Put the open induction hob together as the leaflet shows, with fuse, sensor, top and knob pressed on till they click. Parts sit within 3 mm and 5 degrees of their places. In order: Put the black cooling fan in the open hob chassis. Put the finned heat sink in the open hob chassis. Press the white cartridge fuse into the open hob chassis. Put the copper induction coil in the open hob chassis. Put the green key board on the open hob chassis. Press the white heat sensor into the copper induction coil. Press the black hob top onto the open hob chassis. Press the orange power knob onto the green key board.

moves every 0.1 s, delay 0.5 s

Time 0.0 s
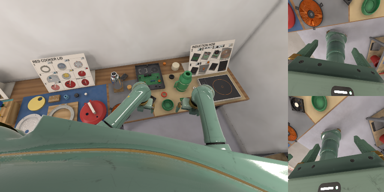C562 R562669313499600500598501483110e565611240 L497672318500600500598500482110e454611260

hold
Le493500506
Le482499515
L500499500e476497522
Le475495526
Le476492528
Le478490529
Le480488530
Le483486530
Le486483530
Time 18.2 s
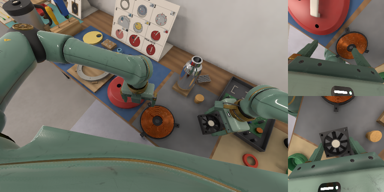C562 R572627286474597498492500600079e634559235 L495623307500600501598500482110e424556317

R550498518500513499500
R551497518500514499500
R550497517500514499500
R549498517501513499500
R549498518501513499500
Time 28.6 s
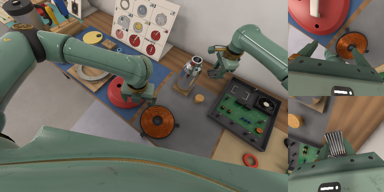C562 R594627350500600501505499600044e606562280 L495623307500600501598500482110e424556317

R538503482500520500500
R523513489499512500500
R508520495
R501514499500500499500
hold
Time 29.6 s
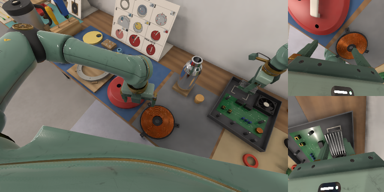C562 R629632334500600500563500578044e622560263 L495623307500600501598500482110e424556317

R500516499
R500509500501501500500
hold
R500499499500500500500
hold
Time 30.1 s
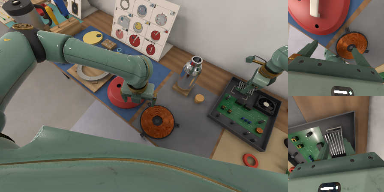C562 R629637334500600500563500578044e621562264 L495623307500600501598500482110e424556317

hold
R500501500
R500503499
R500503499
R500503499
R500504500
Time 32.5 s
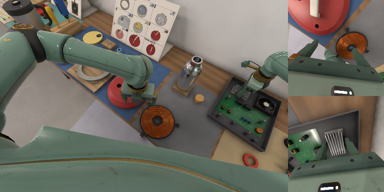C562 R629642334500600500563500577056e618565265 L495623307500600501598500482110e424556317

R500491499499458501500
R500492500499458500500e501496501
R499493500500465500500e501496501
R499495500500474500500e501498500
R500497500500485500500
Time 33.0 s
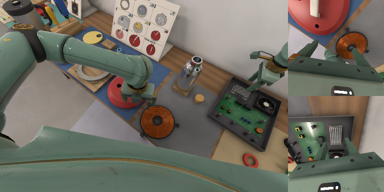C562 R629626334500600501540499592056e624559262 L495623307500600501598500482110e424556317

hold
hold
hold
hold
hold
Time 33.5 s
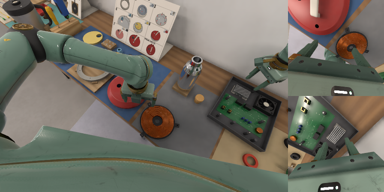C562 R629623334499600500477500597056e624558262 L495622307500600501598500482110e424555317

hold
R499500499
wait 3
B499498497
B497491489
B493482478
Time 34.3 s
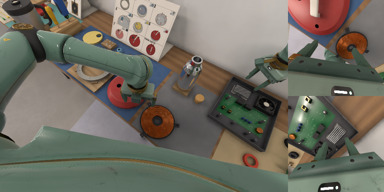C562 R629623334499600500476500597056e624558262 L495622307500600501598500482110e424555317

B489474468
B486467461
B484464457
B484464456
B485467459
B487471464
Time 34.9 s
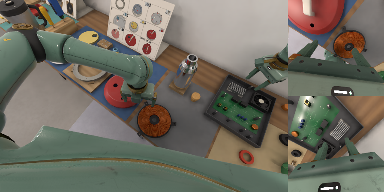C562 R629623334500600500476500597056e625558261 L496622307500600501598500482110e425555316

B491478473
R499499500 B495487485
hold
hold
hold
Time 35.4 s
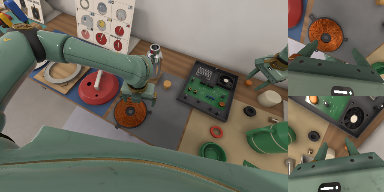C562 R629623334499600500476500597056e624558262 L495622307500600501598500482110e424555317

hold
hold
hold
hold
R495501489501493499496
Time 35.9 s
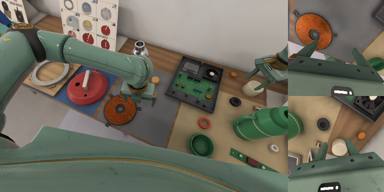C562 R629623334499600500476500597056e624558262 L495622307500600501598500482110e425555317

R490503477501485497490
R488504466502478495500
R491504462503472494500
R508505465503468495500
R526507472504467495500
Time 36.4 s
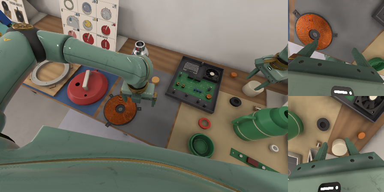C562 R629623334499600500476500597056e624558262 L495622307500600501598500482110e424555317

R535511480505468495500
R534514488505471496503
R521518494504477497500
R507519498503484498496
R501513500502491499500
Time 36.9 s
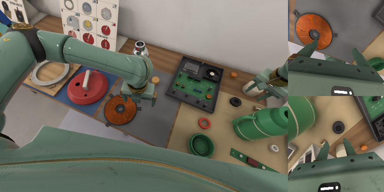C562 R627625318507599507437499578046e633556243 L495622307500600501598500482110e424555317

hold
hold
hold
hold
hold
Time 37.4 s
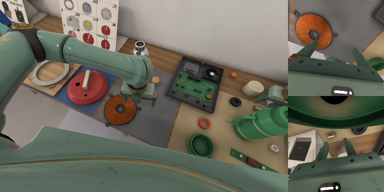C562 R640634312508598518408500540045e635555233 L495622307500600501598500482110e424555317

R504505498
R508511496499501500500
R509513495
R508512496
R505511498
R502510499
R500506499
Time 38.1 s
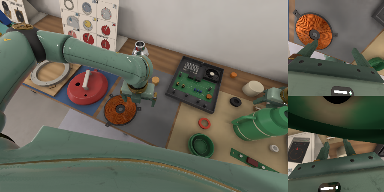C562 R641636312508598520407500538045e635556233 L495622307500600501598500482110e424555317

hold
hold
hold
R500500500
R500500500500500499460
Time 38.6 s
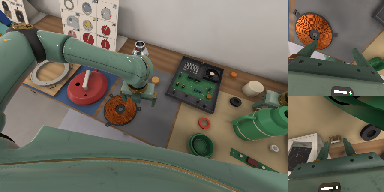C562 R644643310508598519408500539045e634559234 L495622307500600501598500482110e424555317

R500499500500500500460
R500499500500500500460
hold
hold
R499496500
R499492500
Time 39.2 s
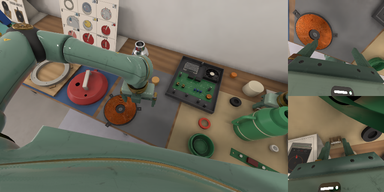C562 R644643310508598519408501539031e634559234 L495622307500600501598500482110e424555317

R498489500
R495487501
R487480506
R479475511499501501500
R470475518495502503500
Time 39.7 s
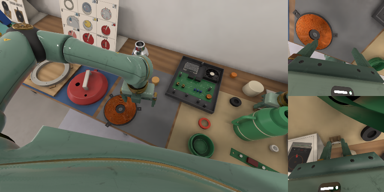C562 R644642310508598519408501539031e634559234 L495622307500600501598500482110e424555317

R462478524492502504500
R456484525492502504500
R451489523494502503500e488505534
R448494520496501502500
R447498517
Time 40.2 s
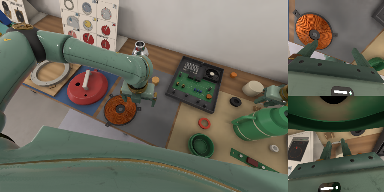C562 R637632314508598517408500540031e635556234 L495622307500600501598500482110e424555317

R446500516499500501500
R447500516498501501500
R447499517498501502500
R447499517
R448499516499500501500
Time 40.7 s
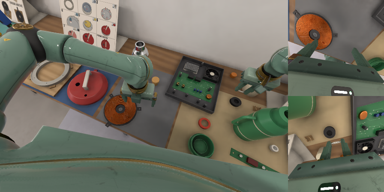C562 R611626326503600506409500542031e629559251 L495622307500600501598500482110e424555317

R446500516498500501500
R447500516498501501500
R447500516499501501500
R451501515499500501500
R456504513499500501500
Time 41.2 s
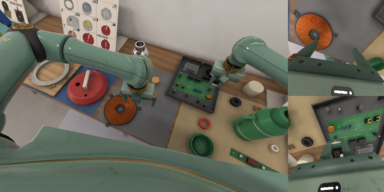C562 R582626334501600503410499543031e618564267 L495622307500600501598500482110e424556317

R471513509
R488520503
R499515500
R501505499
hold
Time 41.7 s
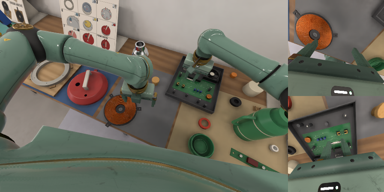C562 R554626343499600499410500544031e599566283 L495622307500600501598500482110e424555317

hold
hold
hold
R501500500
hold
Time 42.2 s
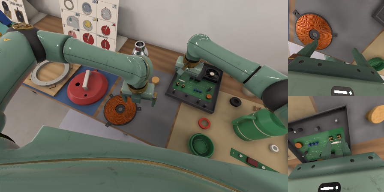C562 R549632344499600499410499544031e591569286 L495622307500600501598500482110e424556317

R501499499
hold
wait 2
R500505499
R500511497500499500500
R500513497
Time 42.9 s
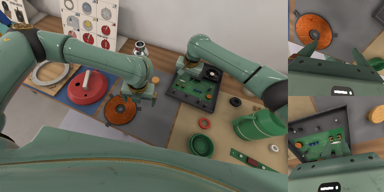C562 R549632344499600499410499544031e592569286 L495622307500600501598500482110e424556317

R500510499
R500506500
hold
hold
R500499499
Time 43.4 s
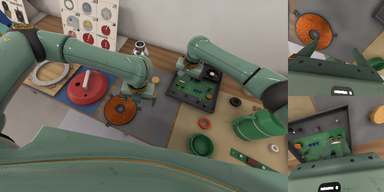C562 R549635344499600499410500543031e592570285 L495622307500600501598500482110e424556317

hold
R500501499
R500503499
R500504499500499499500
R500503500
R500503500500500500500
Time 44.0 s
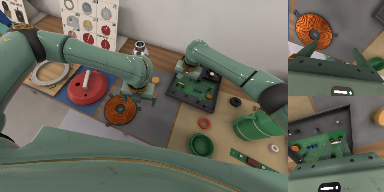C562 R549638343499600499410499543031e591572285 L495622307500600501598500482110e424556317

R500504499
R501505499
R501505499
R501505499
R500500500500500500500
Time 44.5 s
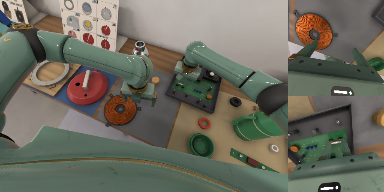C562 R549640343500600499410500543031e590572285 L495622307500600501598500482110e424556317

R501500500
hold
hold
hold
hold
R501500499
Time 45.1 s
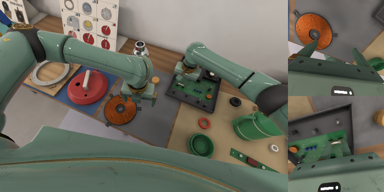C562 R549640344499600500410500543031e590573284 L495622307500600501598500482110e424556317

R501499499
hold
R501498499
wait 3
R501499500500500500515
R501500500500500500513
hold
hold
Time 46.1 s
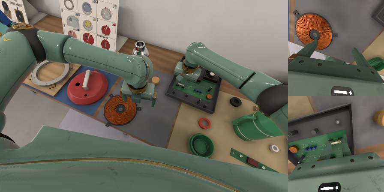C562 R550640343499600499410499543031e590573284 L495622307500600501598500482110e424555317

R499499499
hold
hold
hold
hold
R500499500
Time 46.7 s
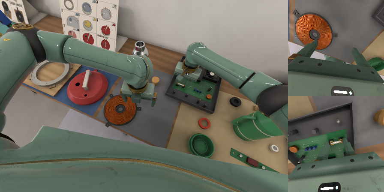C562 R550640343499600499410499543044e590573284 L495622307500600501598500482110e424556317

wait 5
R499500500
hold
hold
hold
L497491509
L494482521
L492475530
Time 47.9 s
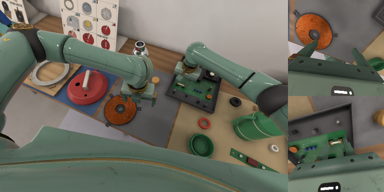C562 R549640343499600499410499543044e590573284 L495622307500600501598500482110e424556317

R499497500 L491470534
R499485499 L490468537
R498472498500500500503 L490468537
R487469492 L490468537
R473473485500501500505 L490469536
R462484478 L489469537
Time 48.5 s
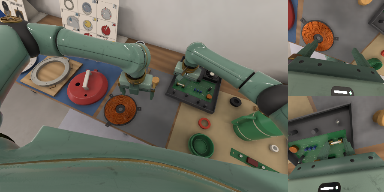C562 R549640343499600499410499543044e590573284 L493616315500600501598500482110e421550317

R455494474499501499504 L490469536
R453500473499501499500 L492474529
R454501474500501500504 L494481521
R454501473500501500500 L497490511
R454500473500501500505 L499497503
